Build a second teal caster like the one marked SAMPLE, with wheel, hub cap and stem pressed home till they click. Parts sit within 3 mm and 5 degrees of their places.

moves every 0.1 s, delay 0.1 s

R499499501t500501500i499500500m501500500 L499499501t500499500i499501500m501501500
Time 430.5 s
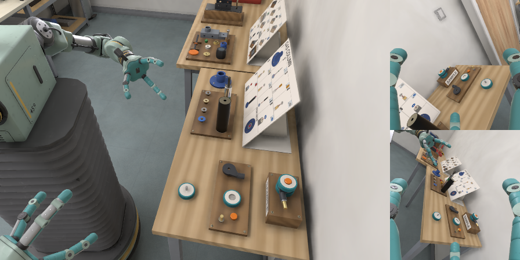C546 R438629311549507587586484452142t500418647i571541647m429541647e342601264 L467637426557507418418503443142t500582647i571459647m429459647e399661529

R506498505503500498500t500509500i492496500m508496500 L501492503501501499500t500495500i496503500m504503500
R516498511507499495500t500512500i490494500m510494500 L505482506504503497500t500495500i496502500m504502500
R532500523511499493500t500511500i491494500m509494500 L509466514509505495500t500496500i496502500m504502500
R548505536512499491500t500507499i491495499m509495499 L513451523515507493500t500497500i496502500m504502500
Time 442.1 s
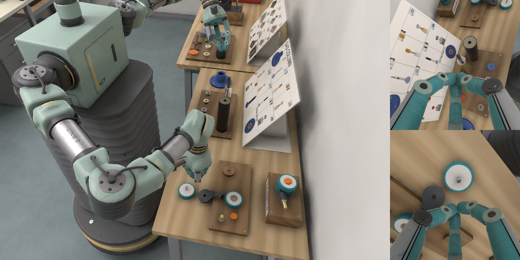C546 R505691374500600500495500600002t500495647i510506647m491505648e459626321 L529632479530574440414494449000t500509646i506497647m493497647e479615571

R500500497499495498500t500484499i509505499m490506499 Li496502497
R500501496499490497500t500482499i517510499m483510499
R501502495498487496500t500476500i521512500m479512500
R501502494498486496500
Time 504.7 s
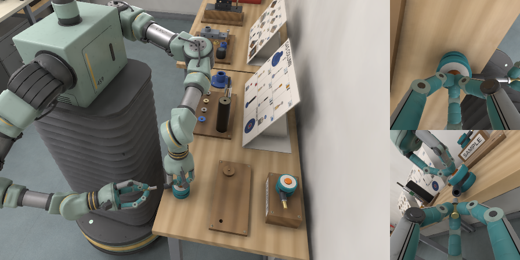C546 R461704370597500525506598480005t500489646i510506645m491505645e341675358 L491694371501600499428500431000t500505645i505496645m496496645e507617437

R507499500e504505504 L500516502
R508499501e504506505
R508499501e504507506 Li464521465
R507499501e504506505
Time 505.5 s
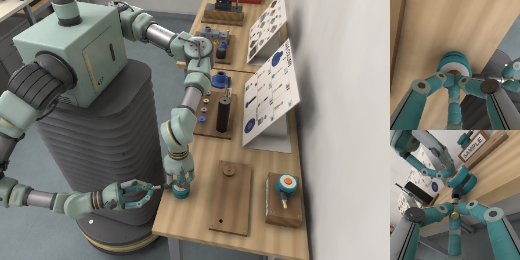C546 R465704370597500525506598480005t500489646i510506645m491505645e343678360 L491694371500600499428500431000t500505645i505497645m496496645e507616437

R507499502
R507500502
R507500502
R507500502
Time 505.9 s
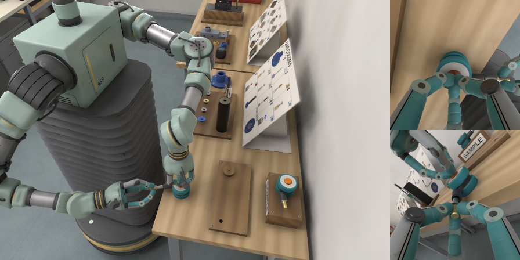C546 R467704371597500525506598480005t500489646i510506645m491505645e345679360 L491694371500600499428500431000t500505645i505497645m496496645e507616437

R508499501
R508499501
R508499501
R508500501
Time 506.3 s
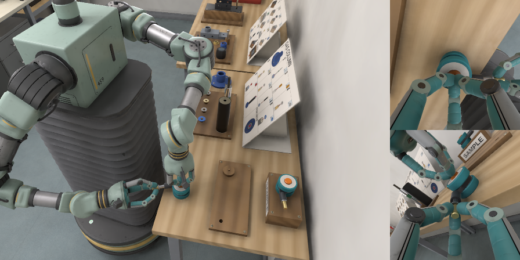C546 R469704371597500525506598480005t500489646i510506645m491505645e346680360 L492694371500600499428500431000t500505645i505497645m496496645e507616437

R508500501
R508500501 L500515503
R509499501
R509499500
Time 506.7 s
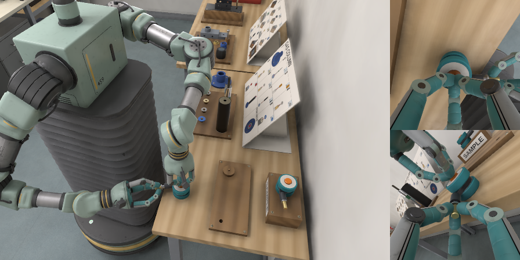C546 R472704372597500526506598480005t500489646i510506645m491505645e349682359 L492694371500600499428500431000t500505645i505497645m496496645e507616437

R509499500
R508499500
R510499500t500514492
R512499499
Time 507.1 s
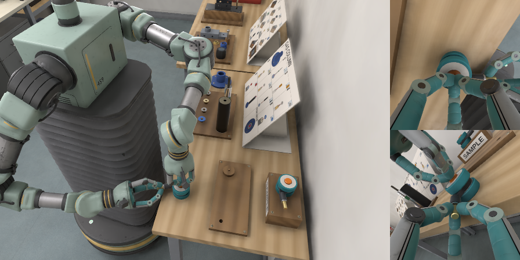C546 R473704372597500526505598480005t500489646i509506645m491504645e350682358 L492694371501600499428500431000t500505645i505497645m496496645e507617437

R513499499t500515492i483490489m518490489 Lm536522465
R513499499t500515491i482489488m519490488
R514499500m519489487 L497516504
R514499500i481489487m521489486
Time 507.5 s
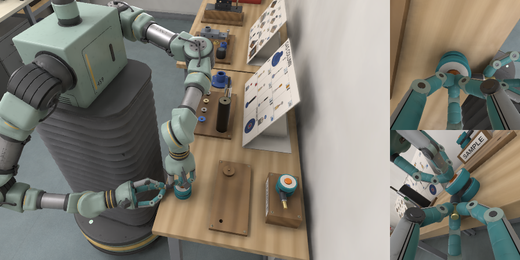C546 R475704371597500526505598480005t500490645i509506645m491505645e351683357 L493694371502600499428500431000t500505645i506497645m496496645e507616438

Rt500517490i479488485m522488484
R501499500500500500500t500520488i477486482m525486480
Ri476486482m526486480
hold
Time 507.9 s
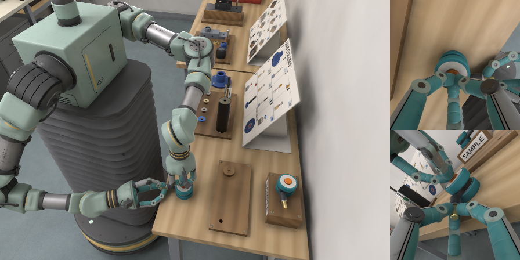C546 R476705372597500526505598480005t500489645i509505644m491504645e352684357 L493694371502600499428501431000t500505645i506497645m497496645e507616438

hold
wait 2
R501498500t500516491i481489487m520489486 L496512503
Rt500505497i493496496m507496496 L497507503
R500498500t500499500i501500500m499500500 L499503502
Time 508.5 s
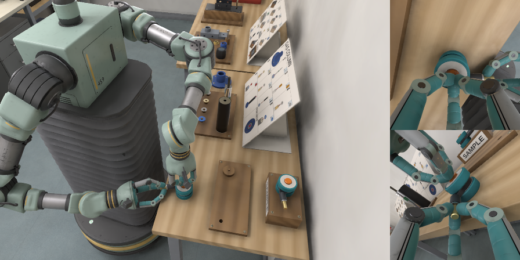C546 R476705372597500526505598480005t500489645i509506644m492504645e352683357 L493694371502600499428500431000t500505645i506497645m497496645e507616438

Rt500498500i502501500m498501500 L500499502t500472479i464520466m534522465
R498498500t500497500i502502500m498501500 L500498502t500484488i475514479m523516479
R496498500t500496500i503502500m497502500 L500495502t500508498i501499496m497501496
R487498498t500492501i508504501m491506501 L500484502t500525501i520488501m478489501
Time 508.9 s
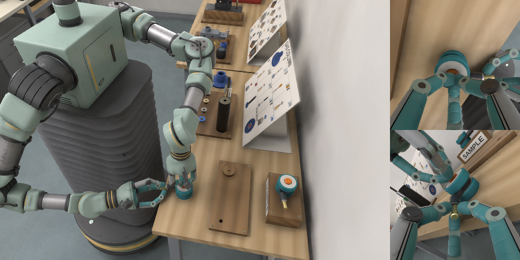C546 R475704371597500526505598480011t500486645i512507645m489506645e351683357 L493694371500600500428500431000t500507645i506498645m496497645e507616438

R478498496t500495501i505503501m494504501 L499472504499500500500t500524502i522486502m476486502
R472495491t500489501i511506502m489507501 L498464512494500497500t500518502
R471491486t500487500i511506501m489507500 L496462522489500495500i509494501
R475484480 L495463535482500491500m497498500
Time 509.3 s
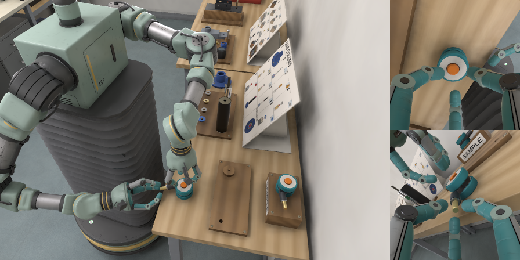C546 R470704369597500526505598480028t500478646i519511646m481511646e347680358 L493688372501600499427500431043t500531646i525486646m475485647e508611439

R480478476i506503500 L494465544477500489500e532482561
R484476474 L493466552473500487500
R487477476 L491466556470500487500
R491482482 L490468554472500488500
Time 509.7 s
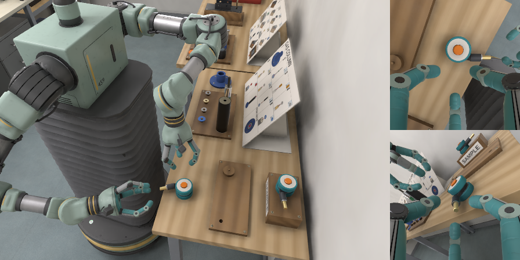C546 R464699362597500526505598480049t500467646i528516647m472516646e341674355 L492677383513597477427494432050t500533646i529483647m472484647e518604457

R495488489 L489472547475500490500
L492480534482500493500
L494488519
L497494509
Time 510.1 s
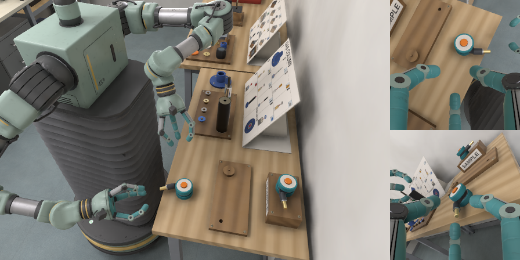C546 R461694357597500526505598480050t500467646i529516647m472516646e339670352 L490667397524584452426484435050t500533646i529483647m472484647e523602475

L498497503499500499500
R499499501 L499499502
hold
hold
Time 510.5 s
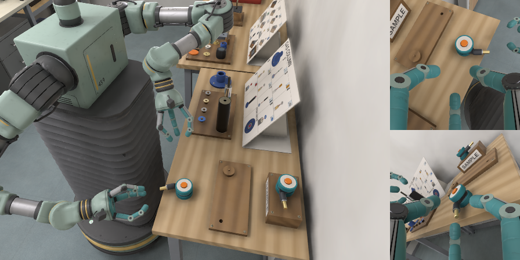C546 R461694357597500526505598480050t500467646i529516647m472516646e339670352 L489666399526582449426483435050t500533646i529483647m472484647e523601477

hold
hold
hold
hold
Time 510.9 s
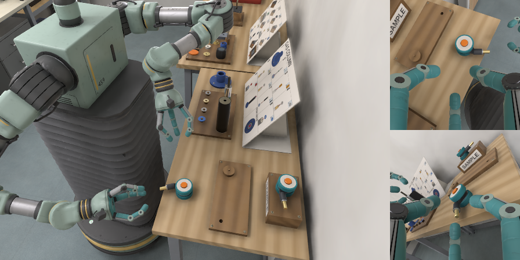C546 R461694357597500526505598480050t500467646i529516647m472516646e339670352 L489666399526582449426483435050t500533646i529483647m472484647e523601477

hold
hold
hold
hold
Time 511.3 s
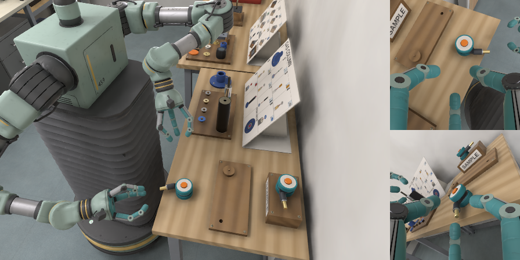C546 R461694357597500526505598480050t500467646i529516647m472516646e339670352 L489666399526582449426483435050t500533646i529483647m472484647e523601477

done
